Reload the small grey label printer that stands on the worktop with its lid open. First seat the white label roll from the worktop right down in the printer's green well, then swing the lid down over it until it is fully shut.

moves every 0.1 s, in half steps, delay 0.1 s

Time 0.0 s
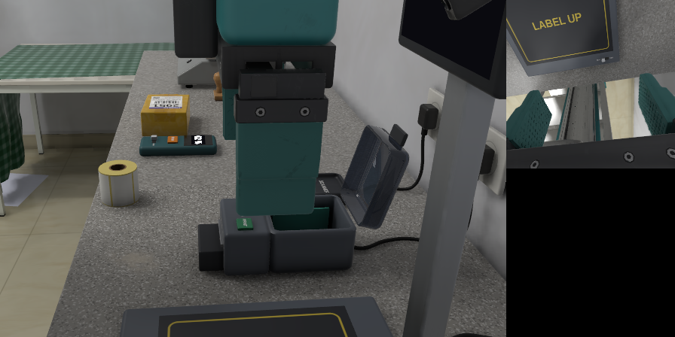C524 R504531322500600500512500401094e444435343

hold
R492508497500498500500
R479522496500494500500
R461544501500490500500
R446562511500486500500
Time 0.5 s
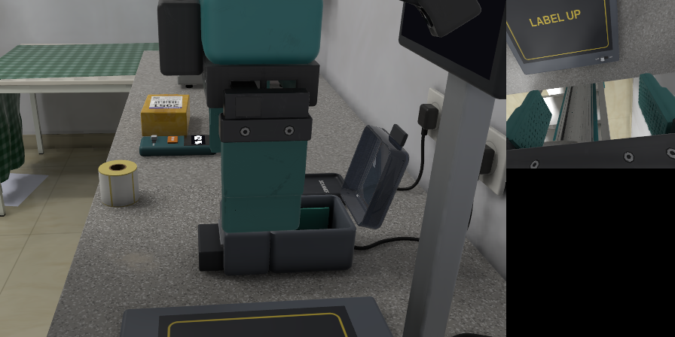C524 R501534322500600500515500401094e444435342

R444572533500484500500
R452570560500482500500
R467560586500480500500
R476550601500480500500
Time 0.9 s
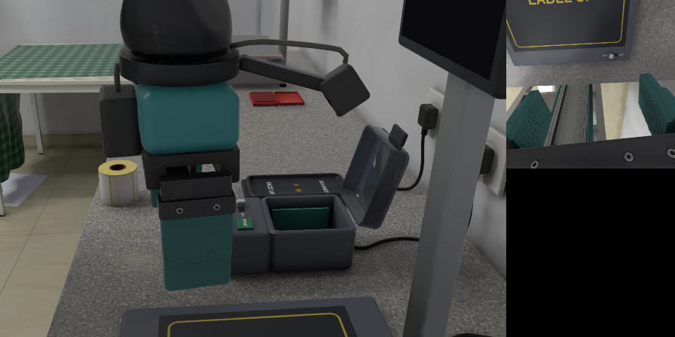C524 R490550334500600500529500404094e447436344

R483536608500482500500
R487528610500482500500
R487524613500480500500
R486524615502480501500
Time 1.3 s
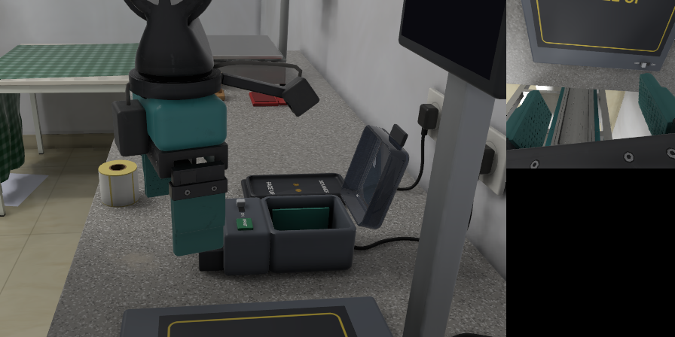C524 R487556353500600499540499408094e451437351

R483520615502480501500
R482518614503480499500
R477516614501480498500
R475518614500480500500
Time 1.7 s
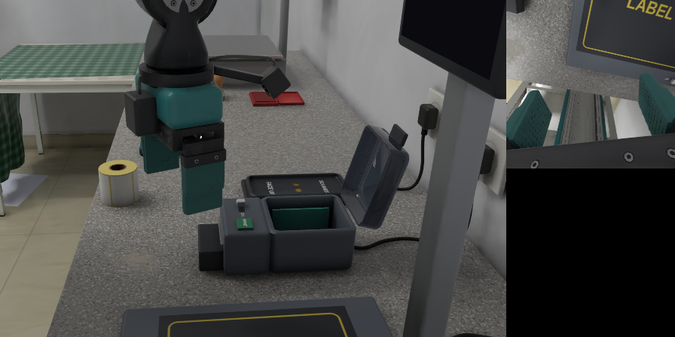C524 R484561377500600500553500415094e454439363

R472516610502482501500
R467516607502482501500
R462516608502480501500
R459518609502480501500
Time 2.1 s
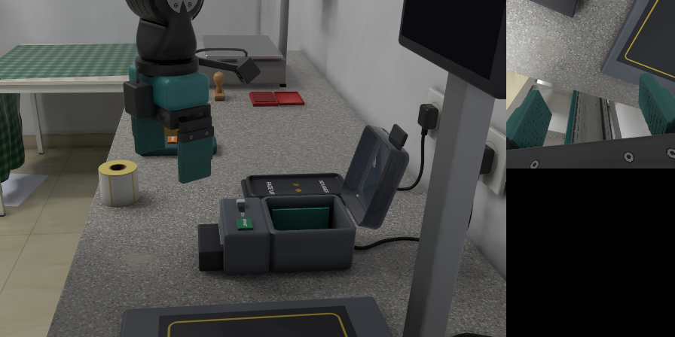C524 R477564400500600499564499423094e454442378

R456520607500480500500
R455520604501480498500
R452522602503482499500
R447524601502482501500
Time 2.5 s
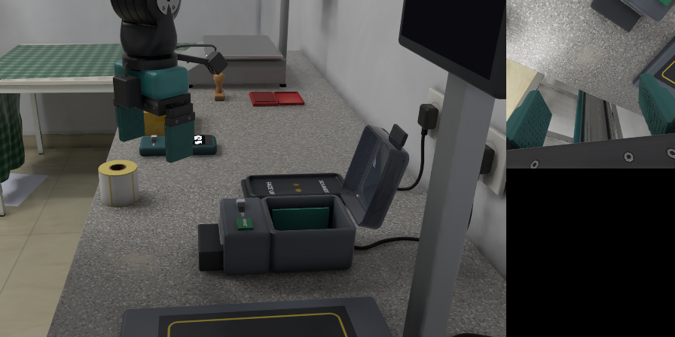C524 R468568423501600500574499433094e450448393

R447524599500480500500
R444526599500480500500
R443528597502480501500
R441532593502480501500
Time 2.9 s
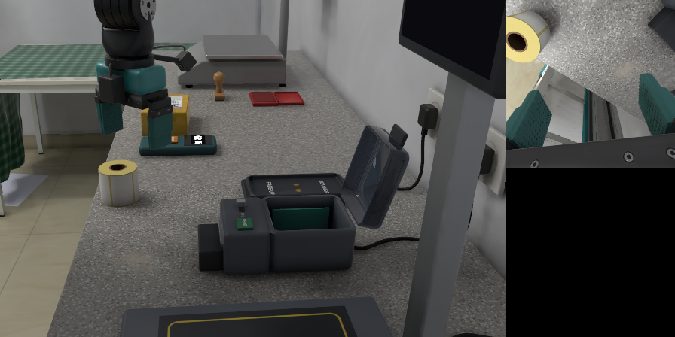C524 R457574444500600499583499444094e443455406

R440536590502484501500
R446540582500488500500
R459540564
R473536539
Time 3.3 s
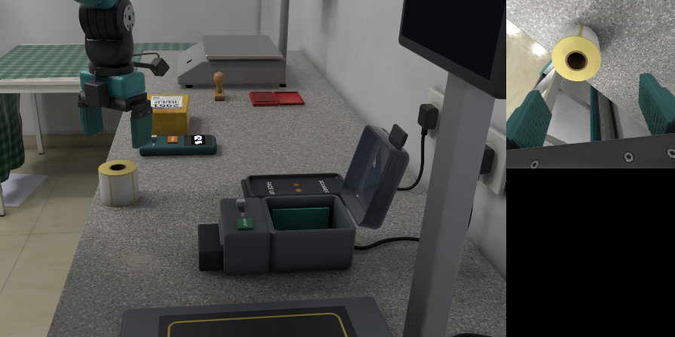C524 R444583463500600499589499454094e435468421

R486526517
R496512507
hold
hold
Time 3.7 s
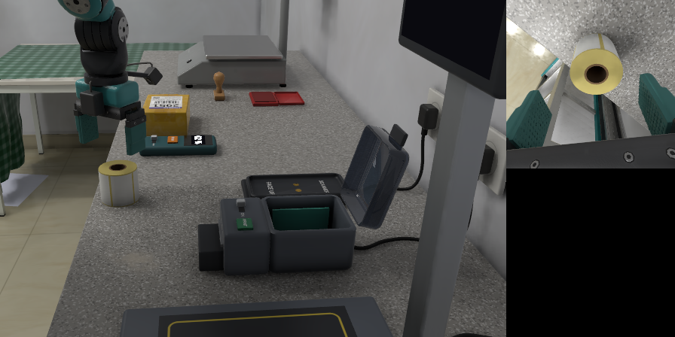C524 R442586466500600500589500454094e434471423

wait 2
R503510499
R507526497
R508544495
R508554495
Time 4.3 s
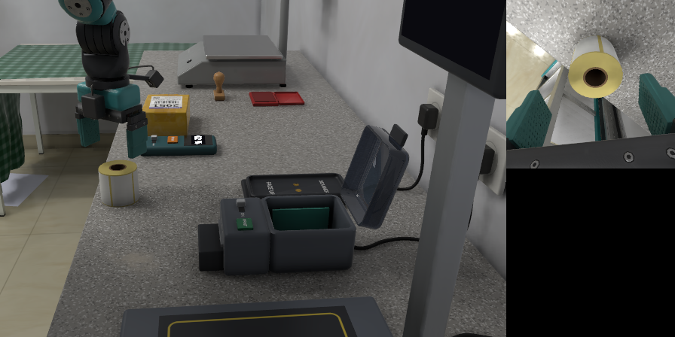C524 R443589466500600500589500453094e435473424

R504558498
R503554499
R500544500
R500532500
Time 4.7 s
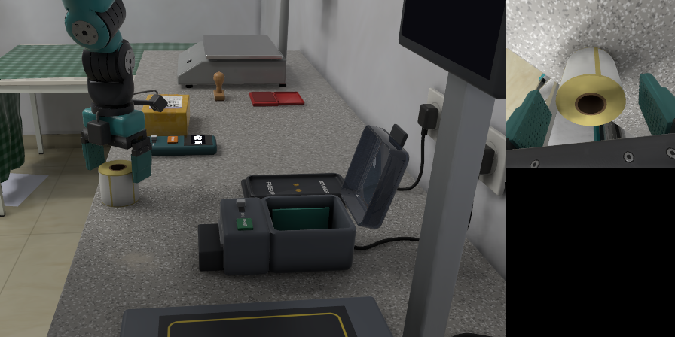C524 R444600465500600499589500454094e437481428

R500516500
hold
hold
R500498500500500500460
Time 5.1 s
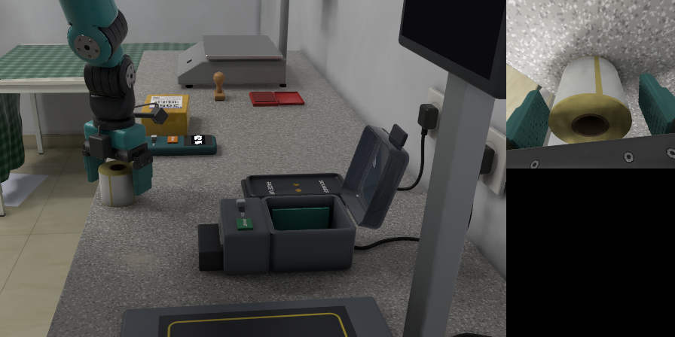C524 R444604465500600500589500453094e437485430

R500498500500500500460
R500500500500500500460
R500500500500500500479
hold
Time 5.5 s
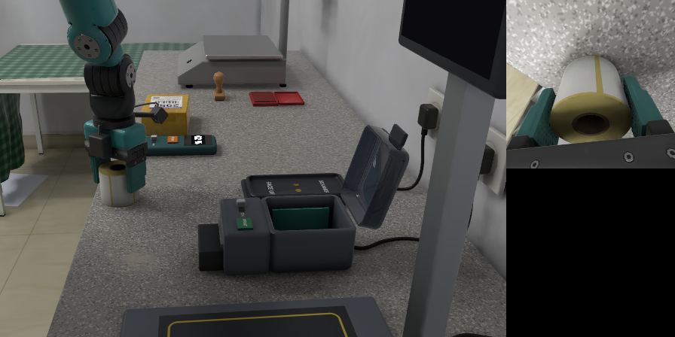C524 R444604465500600500589500453065e437485430

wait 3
R504482498
R514464492500498500500
R540448483502492501500
R563442472500486500500
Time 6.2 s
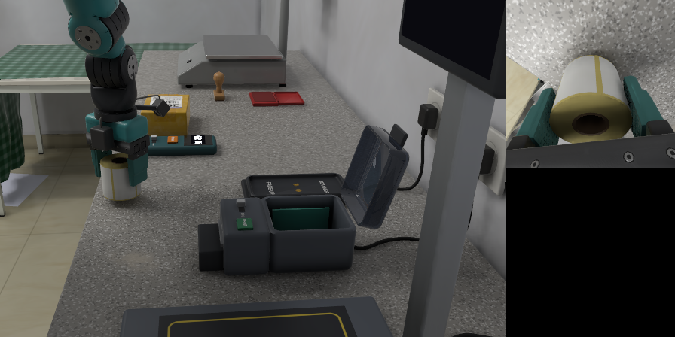C524 R448598463500600500590500456065e439479427

R583442463500480500500
R592448459500476500500
R597458455500476500500
R596460454500478500500
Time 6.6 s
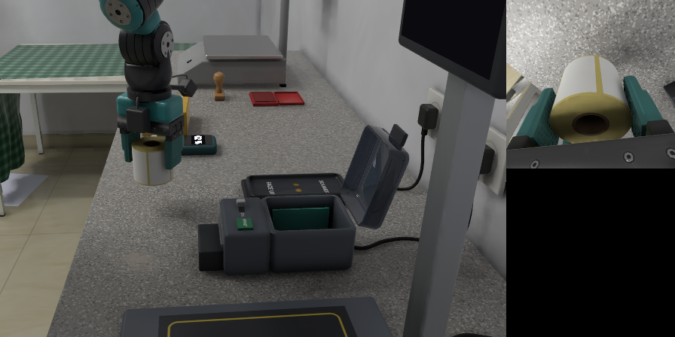C524 R464588456500600500595500469065e447472420

R597462453498478499500
R598466454498478499500
R601472453501478498500
R603480450500476500500
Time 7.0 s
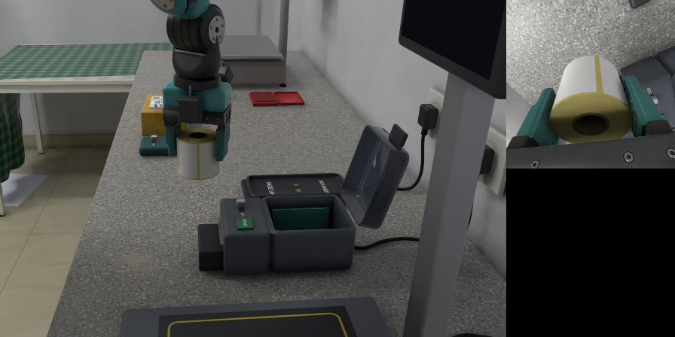C524 R487580445500600500599500487065e461466408

R599486449500476500500
R599492449498478499500
R597498445498478499500
R592506449501480498500
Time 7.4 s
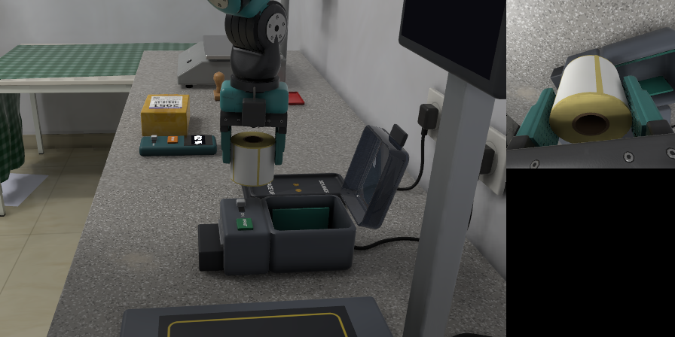C524 R505578435500600500600500501065e470467401

R582514453501484498500
R568522460
R545530474500496500500
R526532486
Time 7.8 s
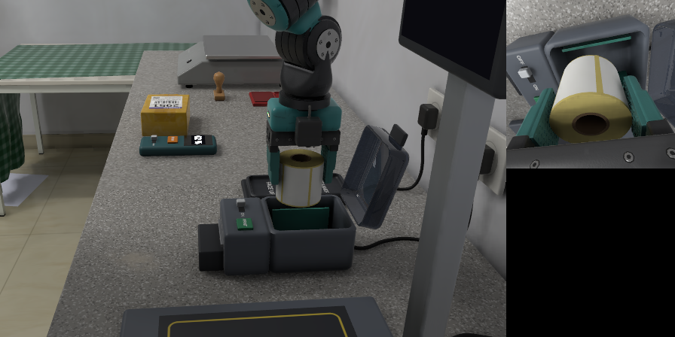C524 R521582425500600500599500511065e479472395

R509520496
R503506499
hold
hold
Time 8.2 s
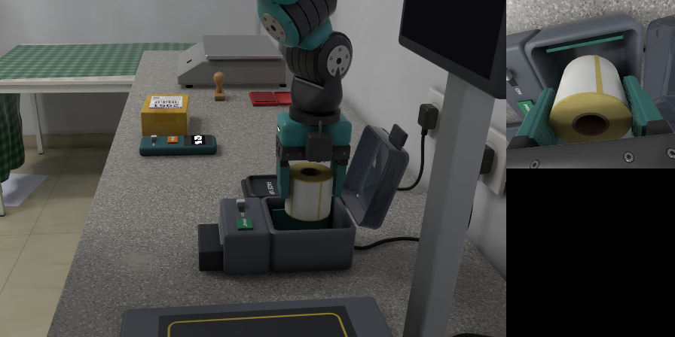C524 R523586424500600500599500512065e483476395

R497514501
R497532501
R498546499
R500548500
R500546500
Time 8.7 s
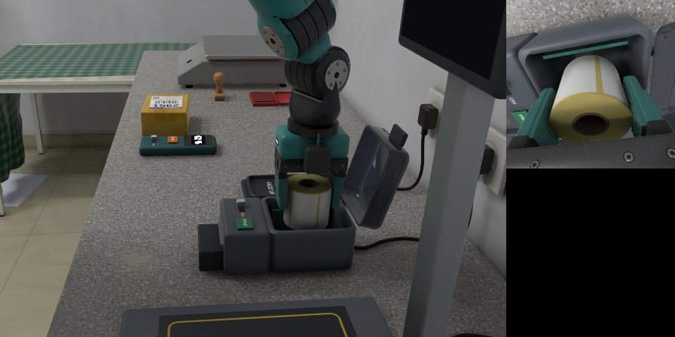C524 R523593424500600500599500512065e485482397

R500540500
R500532500
R500524500
hold
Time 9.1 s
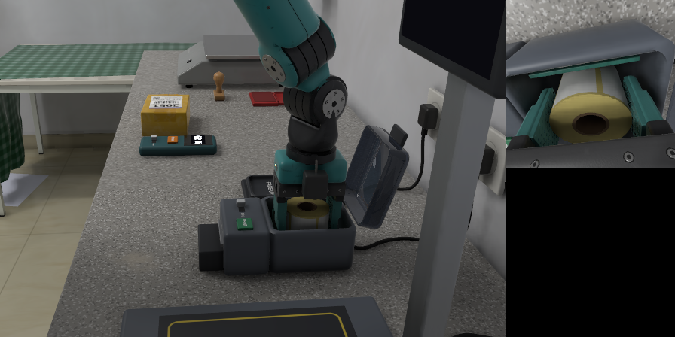C524 R523600424500600500599500512065e487486398

R500502500
R500502500
hold
R500502500500500500511
hold
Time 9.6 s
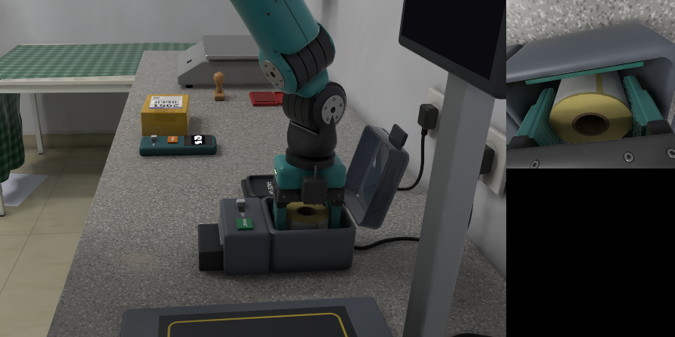C524 R523602424500600500599500512067e487487398

R500502500
hold
R500498500
R500482500
R500466500
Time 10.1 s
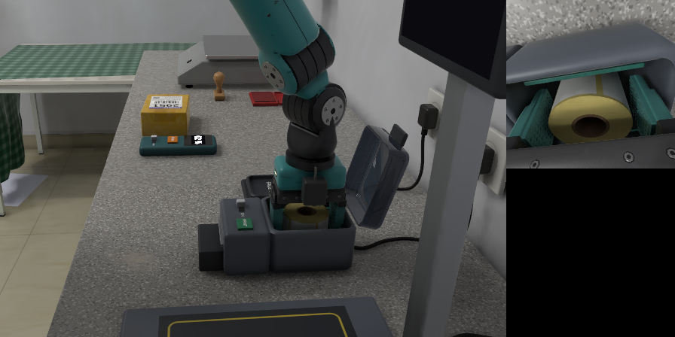C524 R523602424500600500599500512076e487488398

R500444500
R503432499
R506418502
R509412501
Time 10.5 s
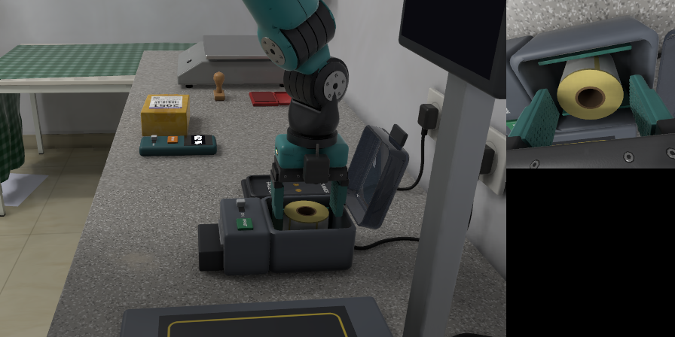C524 R524589424500600500599500512076e483477395

R509406501
R512402500
R522402502
R534408503
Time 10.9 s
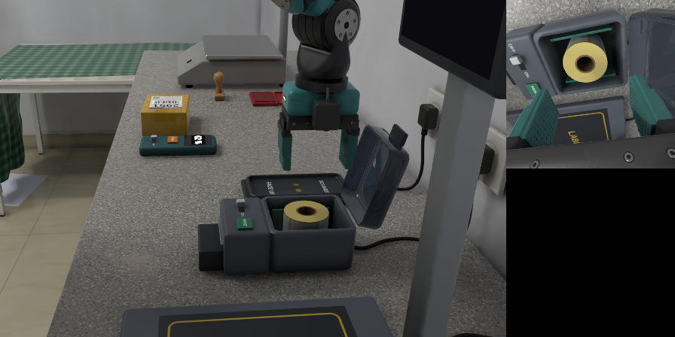C524 R525572425500600500599500512076e479468392

R558430506
R579454510
R588484511
R582506509
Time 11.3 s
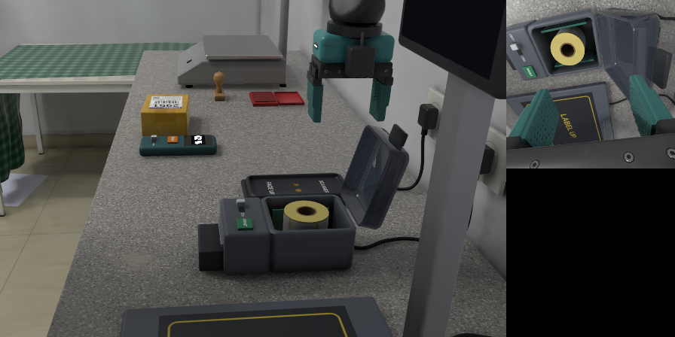C524 R539556426500600500599500512076e483470389

R558532506
R535552505
R511550502
R502540501
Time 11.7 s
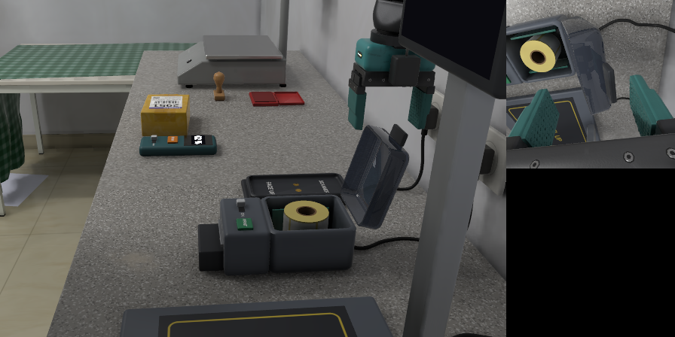C524 R550563427500600500599500512076e489481391

R498522499
hold
hold
hold
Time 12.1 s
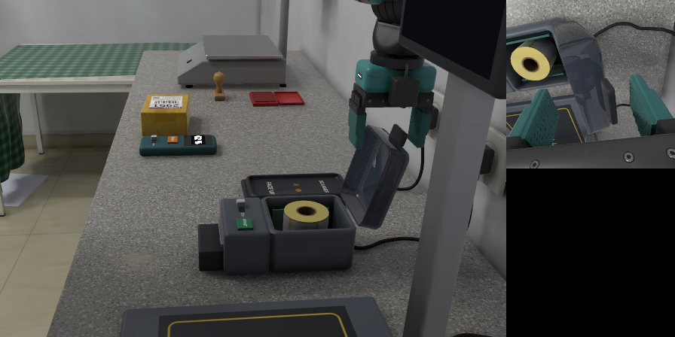C524 R550567427500600500599500512076e489483391

R482500498
R463502495
R442502494
R432502492
